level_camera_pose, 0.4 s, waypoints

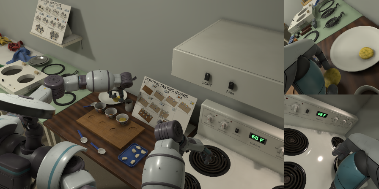R 200 921 784, 0 100 -1, 97 0 25, 119, tips 21 -14 152, 30 130 154, 6 130 155. L -197 1159 1555, 0 100 0, 83 0 -55, 25, tips 24 -27 133, 25 -89 135, 9 -55 82. Camera 1248, 0 58 81, 100 1 0
R550730446500600499597500525119t500500500i500500500m500500500 L451790639500600500583500445025t500500500i500500500m500500500

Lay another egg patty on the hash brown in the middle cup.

L440787625500600499550499413021t500498499i500502500m500500501
